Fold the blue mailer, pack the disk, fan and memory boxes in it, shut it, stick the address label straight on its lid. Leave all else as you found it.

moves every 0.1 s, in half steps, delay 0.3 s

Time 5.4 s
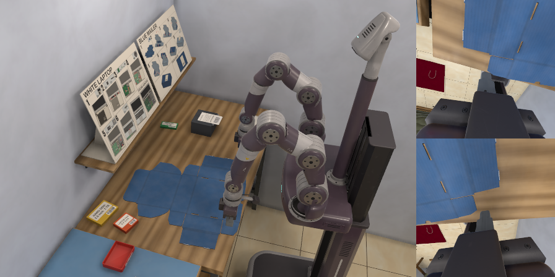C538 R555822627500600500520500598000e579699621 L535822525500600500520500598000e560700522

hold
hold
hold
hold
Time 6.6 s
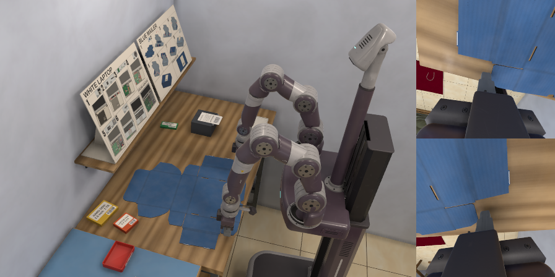C538 R553836624500600500519500598000e574712620 L534836524500600500520500598000e555712521

hold
hold
R501506494 L503506507
R500504490 L504504511
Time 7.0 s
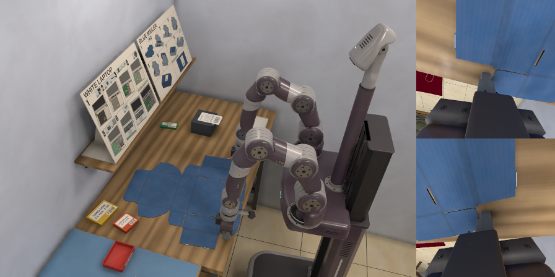C538 R553840623499600500520500598000e571715620 L533840523499600500520500598000e552715521

R498502486 L505502515
R497502483 L503502515
L502502511
hold
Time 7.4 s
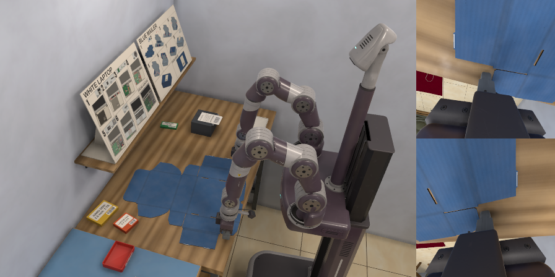C538 R553840623499600500520500598000e571715619 L533840524499600499520501598000e553715522

hold
R499492494 L503492507
R499482492 L503482509
R500476490 L505476509
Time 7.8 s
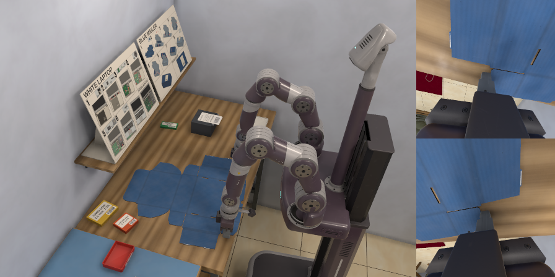C538 R552840621500600500520500598000e571715618 L534840525500600499519501598000e553715523

R502476488 L506476511
R500476488 L506476513
R498476486498500500500 L505478515
R499478484 L505480517
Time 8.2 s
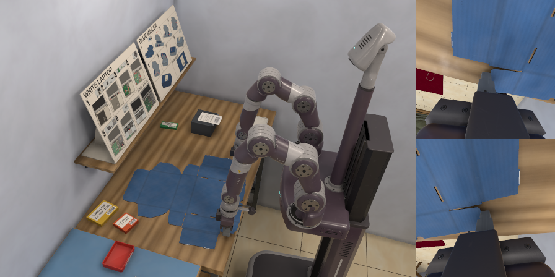C538 R552837621500600501520499598000e573713617 L533837526500600499520501598000e555713523

R499482484 L505482517
R500486488 L504486513
R501492492 L503492507
R503504507 L501504494
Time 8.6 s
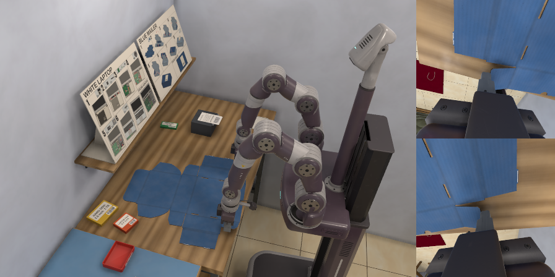C538 R552831619500600501520499598000e576709615 L534831528499600498520502598000e559709524

R506514521 L497516481
R506524523 L496524477
R505532517 L499530482
R505534509 L502534490
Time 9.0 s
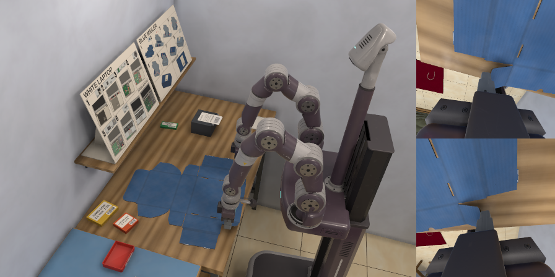C538 R552830619500600501519499598000e577708615 L534830528500600499520501598000e560708523

R502532500 L502532498
R501520492 L503520507
R498504486 L504504513
R498482487 L506484513
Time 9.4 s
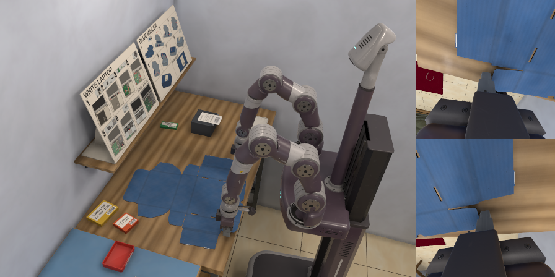C538 R553837623500600500520500598000e573713619 L533837524500600500520500598000e555713521

R500468490 L504468511
R501462484 L505462515
R500462480 L507462519
R496464477 L506464523
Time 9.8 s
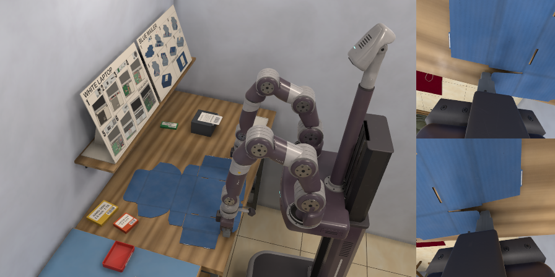C538 R552838621500600500519500598000e572714617 L534838526500600500520500598000e554714523

R495468473 L505466527
R495472469 L507472532
R494476464 L508476536
R493486460 L509486540
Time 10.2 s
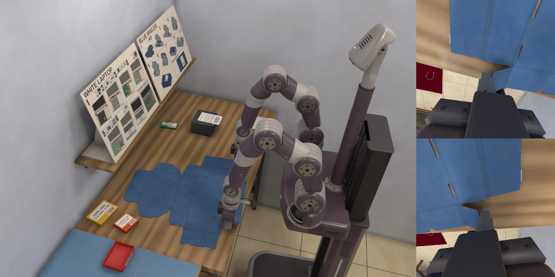C538 R552830617500600500519500598000e577708614 L535830530500600499520501598000e561708525

R492498456 L511498543
R492508454 L510508544504500499500
R492514452496500501500 L510514548506500499500
R492520454491500503500 L510520546508500499500
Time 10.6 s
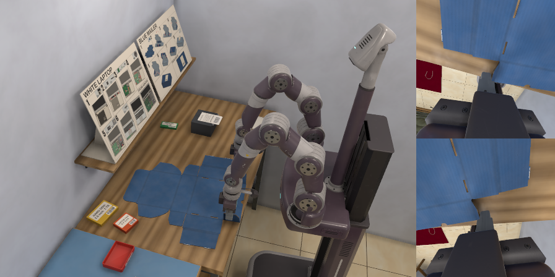C538 R550825609500600500520500598000e580705609 L536825538500600499520501598000e565705529

R493526456489500502500 L511526543509500497500
R494534462489500502500 L508534536509500497500
R497538473491500503500 L505538527508500499500
R499532484 L505532517506500499500
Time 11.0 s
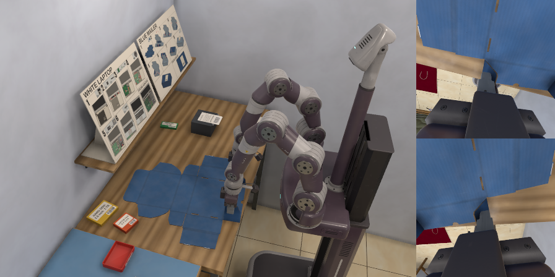C538 R548828599499600498520502598000e577708603 L538828548500600503519497598000e564707534

R501520492 L505520507
R503486509500500500500 L500486490500500502500
R508454526504500499500 L497454473496500501500
R511448543508500499500 L493448456492500501500
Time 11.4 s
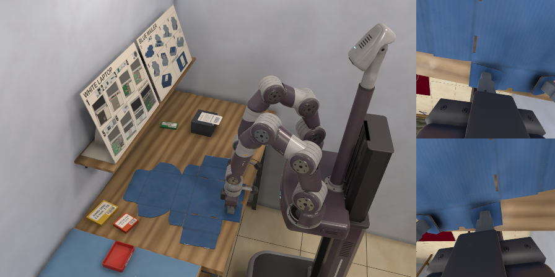C538 R547836592499600492520508598000e572714601 L539836555502600508519492598000e560714538

R514458557511500498500 L492458442489500502500
R515470574509500497500 L486470429491500503500
R512482581506500499500 L481482422494500501500
R493492576 L465492433
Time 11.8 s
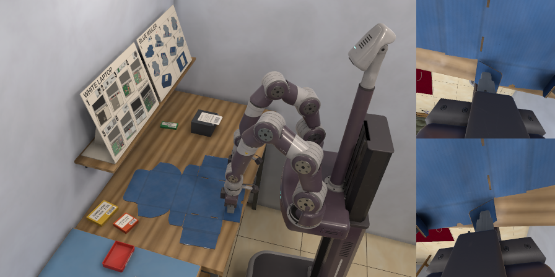C538 R548830597499600495520505598000e576708603 L539830549501600505519495598000e563708535

R466498565 L446498452
R436506552 L419506476
R411510543 L402510493
R402512540 L394512502
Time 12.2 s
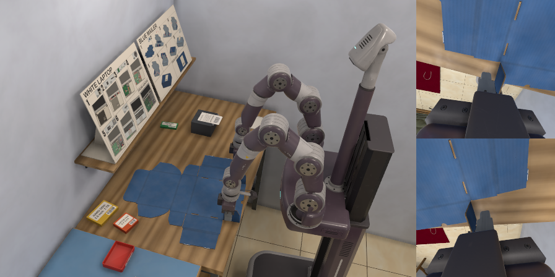C538 R549825613499600499520501598000e579705612 L533825534500600502520498598000e563705526

R402512538 L394512504
R402512538 L394510504
R404510536 L396510502
R409510535 L402510501
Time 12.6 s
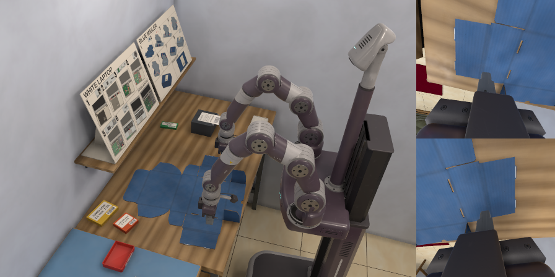C538 R531827623500600499520501598000e570712617 L513827532501600501520499598000e552712524

R418510530 L413510501
R446506521 L443506502
R474502512 L471502501
R493498505502500502500 L490498498
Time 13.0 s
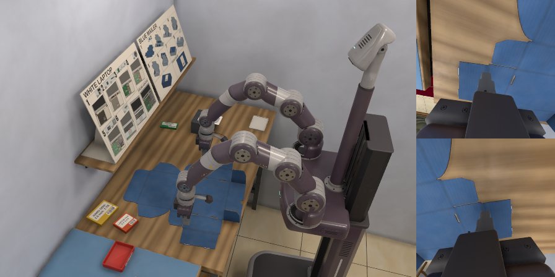C538 R510830631501600499520501598000e559724622 L491830533501600500520499598000e540724525

L498498498
L500498500
R500500500
hold
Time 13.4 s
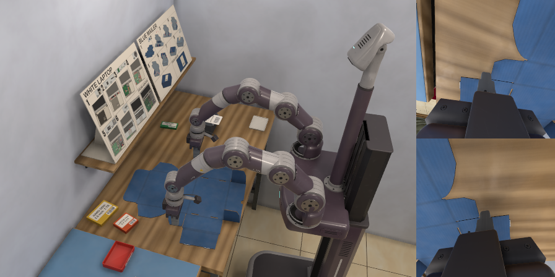C538 R502831634500600500519500598000e555729623 L482831533501600500520500598000e536730525

hold
R503516496 L504516499
R503534494 L506534499
R501534496 L504534501
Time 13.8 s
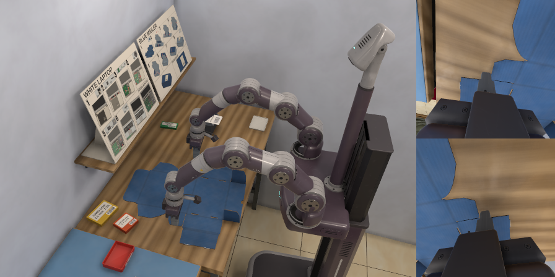C538 R502831634500600500519500598000e555730623 L482831533500600500520500598000e536730525

R501526496 L504526501
R500518498 L504518501
R503512496 L504512503
R501506492 L503506507
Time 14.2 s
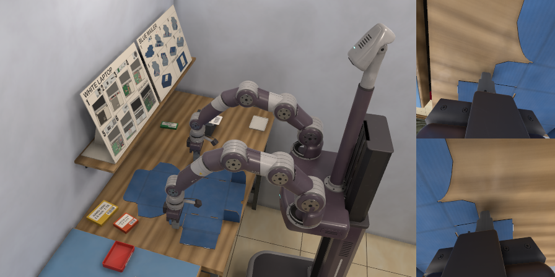C538 R502837633500600500520500598000e553733623 L483837533500600500520500598000e534733525

R500502488 L504502511
R499502484 L503502515
R499502484 L503502515
L504502511
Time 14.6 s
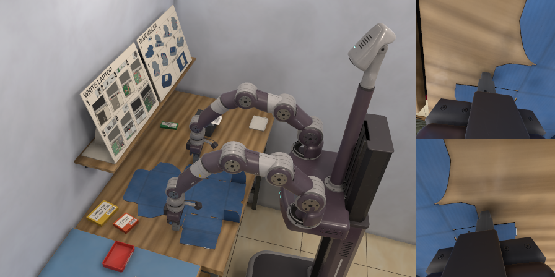C538 R502839633500600500520500598000e552735623 L483840534500600500519500598000e534735526

R499504492
hold
hold
R499494492 L503494507
